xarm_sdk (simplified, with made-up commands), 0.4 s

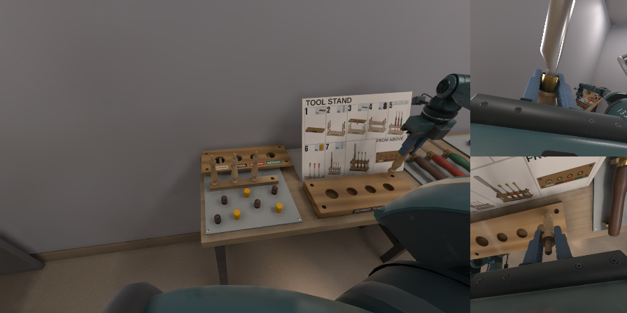R 306 -739 119, 2 0 -100, -29 -96 0, 20. L 336 342 506, 46 -83 32, -87 -48 1, 26. Base. Head -25 42. Camera 105 -35 524, 67 -31 -67, -42 -91 0
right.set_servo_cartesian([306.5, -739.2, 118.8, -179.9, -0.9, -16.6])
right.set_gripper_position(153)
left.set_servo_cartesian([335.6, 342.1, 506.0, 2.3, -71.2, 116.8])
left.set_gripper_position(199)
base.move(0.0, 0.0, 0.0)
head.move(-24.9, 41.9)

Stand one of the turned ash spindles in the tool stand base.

right.set_servo_cartesian([302.4, -752.8, 116.5, -179.9, -0.9, -16.6])
right.set_gripper_position(0)
left.set_servo_cartesian([335.4, 341.6, 507.1, 2.1, -71.1, 116.9])
left.set_gripper_position(0)
base.move(-0.2, 0.0, 0.0)
